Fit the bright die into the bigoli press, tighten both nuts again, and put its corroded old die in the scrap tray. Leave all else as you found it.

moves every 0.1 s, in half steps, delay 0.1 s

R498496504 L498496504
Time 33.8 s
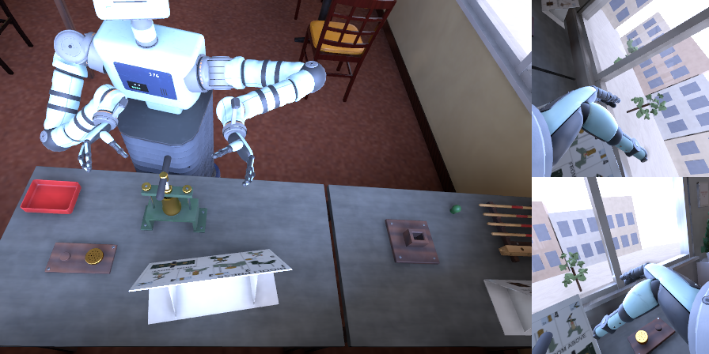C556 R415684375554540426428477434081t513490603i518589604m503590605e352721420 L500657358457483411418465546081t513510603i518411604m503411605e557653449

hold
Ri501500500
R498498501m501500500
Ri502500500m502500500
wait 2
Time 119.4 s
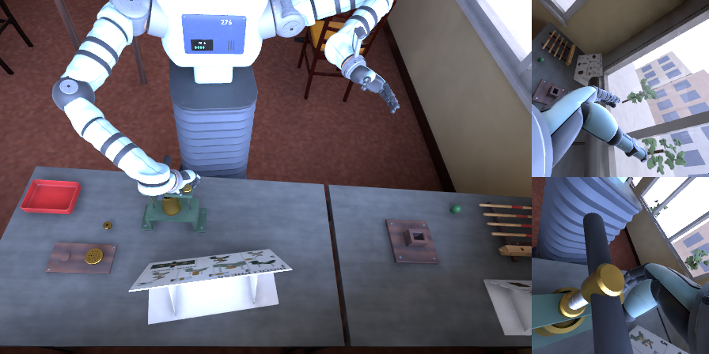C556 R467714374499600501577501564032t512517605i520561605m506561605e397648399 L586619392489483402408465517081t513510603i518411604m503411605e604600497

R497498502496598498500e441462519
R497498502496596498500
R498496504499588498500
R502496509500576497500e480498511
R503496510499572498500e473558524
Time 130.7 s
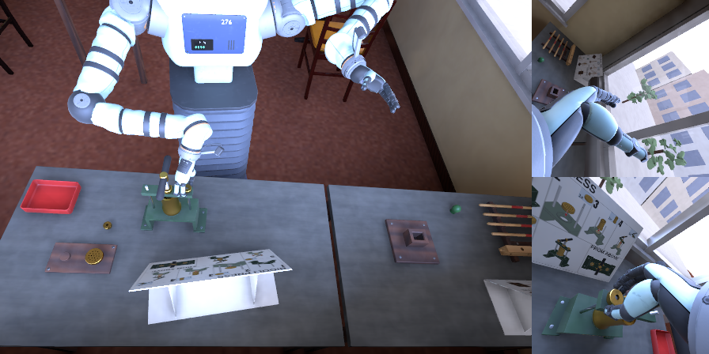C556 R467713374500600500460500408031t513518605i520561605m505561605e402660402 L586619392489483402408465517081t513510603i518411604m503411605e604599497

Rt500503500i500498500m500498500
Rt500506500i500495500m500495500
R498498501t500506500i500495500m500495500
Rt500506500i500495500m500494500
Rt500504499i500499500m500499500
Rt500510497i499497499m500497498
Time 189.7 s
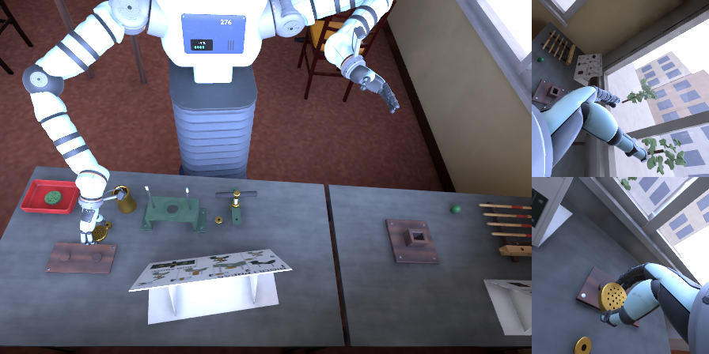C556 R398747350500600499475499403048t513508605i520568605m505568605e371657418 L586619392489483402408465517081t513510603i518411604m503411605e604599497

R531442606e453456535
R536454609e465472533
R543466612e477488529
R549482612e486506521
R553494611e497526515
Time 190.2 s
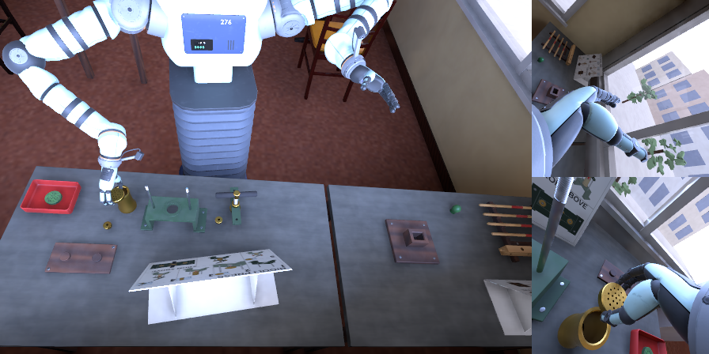C556 R408735379500600499475499403048t513508605i520568605m505568605e359648428 L586618392489483402408465517081t513510603i518411604m503411605e604599497

R567500603e512548506
R581502586e531566493
R601506555e555582479
R614510527e577590469 Le503504500
R618512500e591584466
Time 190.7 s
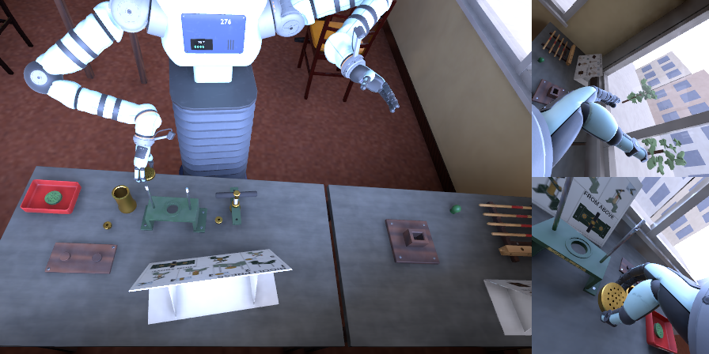C556 R431736400500600499475499403048t513508605i520568605m505568605e365663428 L586618392489483402408465517081t513510603i518411604m503411605e604598497

R611512478e593566466
R576512442e574524461
R539510408e547488457
R513508400e528476462
R498506412e519478472
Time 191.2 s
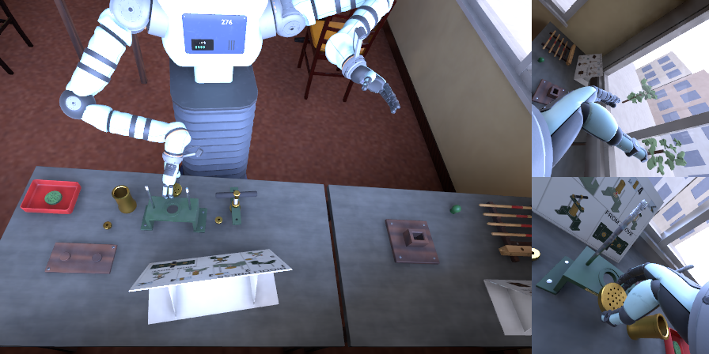C556 R452741386500600500475500403048t513508605i520568605m505568605e386675417 L586619392489483402408465517081t513510603i518411604m503411605e604599497

R495510440
R496516470500498500500
R497510490
hold
hold
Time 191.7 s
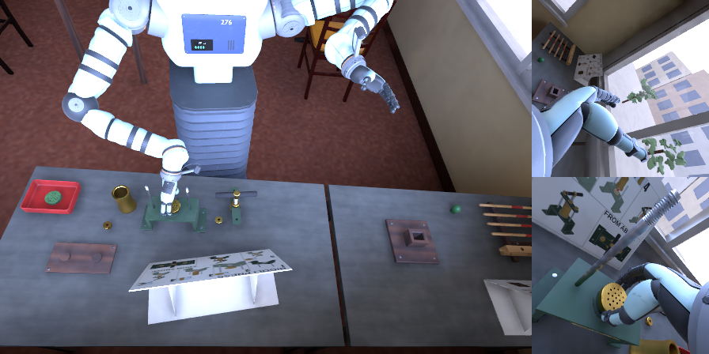C556 R452744374499600501475501403048t513508605i520568605m505568605e390673413 L586619392489483402408465517081t513510603i518411604m503411605e604599497

hold
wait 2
Rt500518498i499492500
R497496502
hold
R498496501
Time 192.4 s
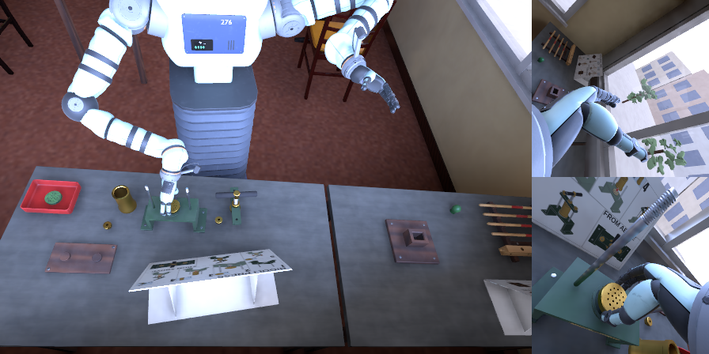C556 R451744374500600500475500403048t513508605i520568606m505568605e390672413 L586619392489483402408465517081t513510603i518411604m503411605e604599497

hold
hold
R498500501498500497500
R497502502497500493500
R497502502
R500502503
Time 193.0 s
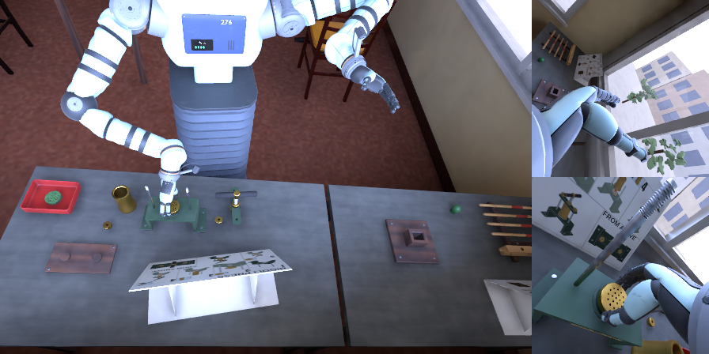C556 R451745374502600499475500403048t513508605i520568606m505568605e389673414 L586619392489483402408465517081t513510603i518411604m503411605e604599497

R500504503
R498502501
R498500501
hold
R498498501
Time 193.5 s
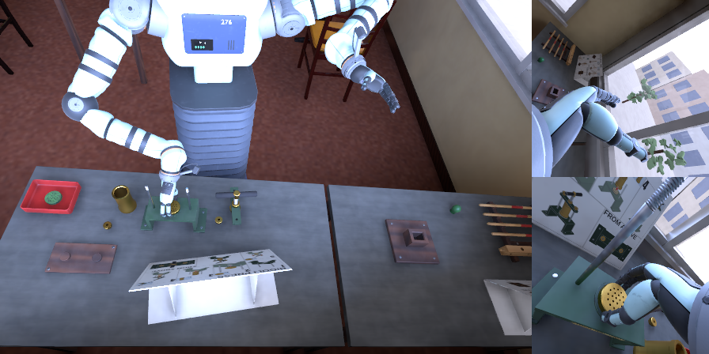C556 R451747374503600499475500403048t513508605i520568606m505568605e389673414 L586619392489483402408465517081t513510603i518411604m503411605e604599497

hold
Rt501513499i499494499m500493499
Rt500504500i500498500m500498500
Rt500499500i500501500m500501500
Rt500499500i500502500m500502500
Rt500499500i500502500m500503500
Rt500498500i500503500m500503500
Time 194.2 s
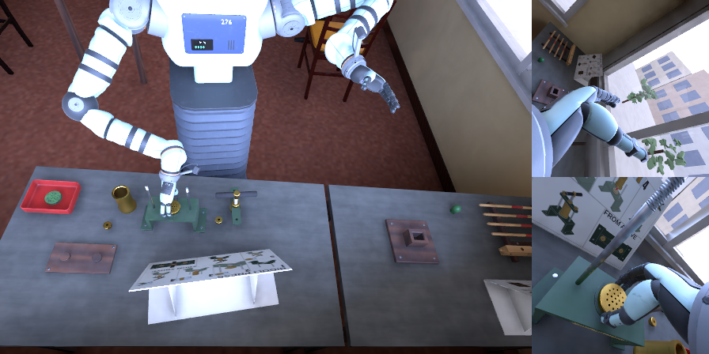C556 R451747374503600499475500403050t513506605i520569606m505568605e389673414 L586619392489483402408465517081t513510603i518411604m503411605e604599497

Rt500495500i500507500m500508500
Rt500490500i500511500m500515500
R498498501i500511500m500515500
Rm500508500
Rm500502500
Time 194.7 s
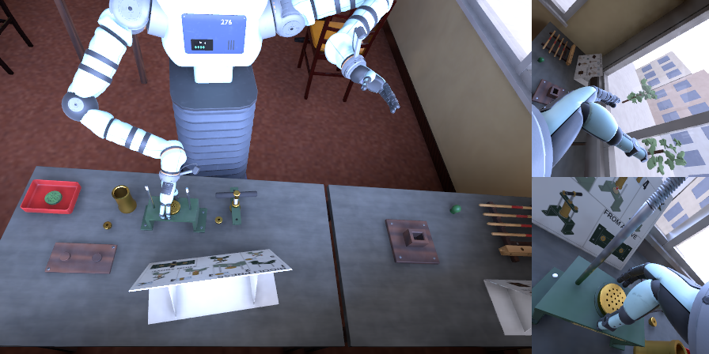C556 R451747374503600499475500403069t513498605i520578606m505580605e389673414 L586619392489483402408465517081t513510603i518411604m503411605e604599497

Rm500499500
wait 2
R498496501
R498482501500500503500
R498468507
R499462534501500502500e489490499
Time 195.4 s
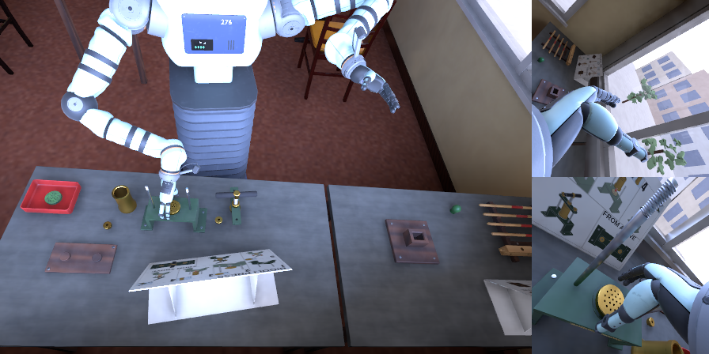C556 R451745374502600499475499403077t513495605i520583606m505584605e389673414 L586619392489483402408465517081t513510603i518411604m503411605e604599497

R498464565502500503500
R495474593
R488484610498502501500e473526537
R451486593487502500500e449510546
R412486563479500499500e420482551
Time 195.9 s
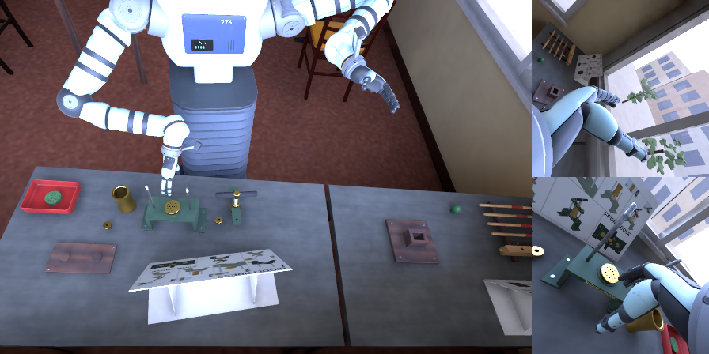C556 R450738393500600499475499403077t513495605i520583606m505584605e383675419 L586619392489483402408465517081t513510603i518411604m503411605e604600497

R389488525479500499500e410450544
R380492491483500498500e415424535
R385496462500500500500e431406517
R395500443514500502500e453402502
R410504439520500502500
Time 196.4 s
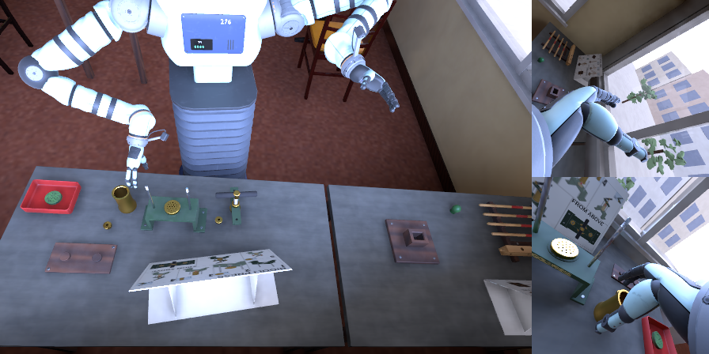C556 R419736394501599487475488404077t513495605i520583606m505584605e362660429 L586618392489483402408465517081t513510603i518411604m503411605e604599497

R429506447521500504500
R458516467514502502500
R483522488
R494516499502500499500
hold
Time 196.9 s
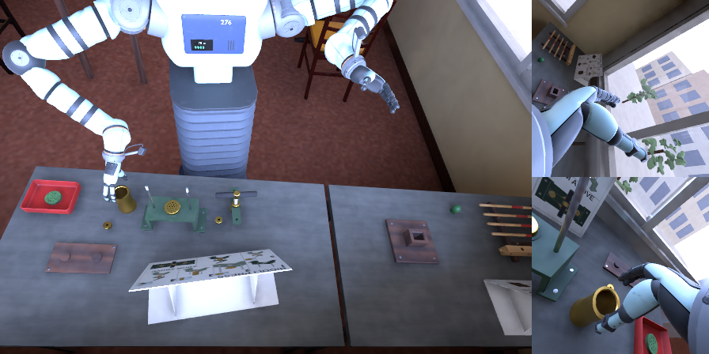C556 R406741385500600500475500403077t513495605i520583606m505584605e358648428 L586619392489483402408465517081t513510603i518411604m503411605e604599497

hold
hold
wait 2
R502496503
hold
hold
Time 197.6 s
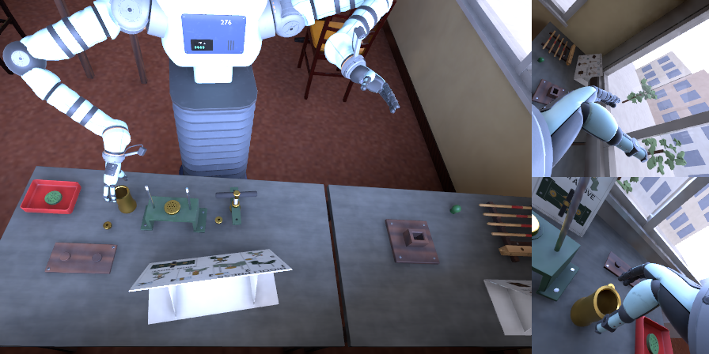C556 R406741385501600500475500403077t513495605i520583606m505584605e358649428 L586619392489483402408465517081t513510603i518411604m503411605e604599497

hold
R498512501t500505500i500496500m500495500
R497528502
R498534501m500495500
R498530501t500504499i500497499m500495500e512520493
R500518503t500504500i500497500m500495500
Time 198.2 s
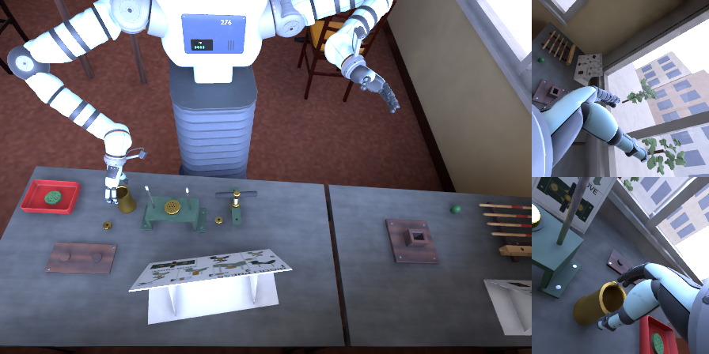C556 R406746385501600500475500403068t513499605i520579606m505579605e360653428 L586619392489483402408465517081t513510603i518411604m503411605e604599497

Rt500505500i500496500m500495500
Rt500506500i500495500m500495500
Rm500495500
Rt500505500i500496500m500495500
Rt500501500i500495500m500495500
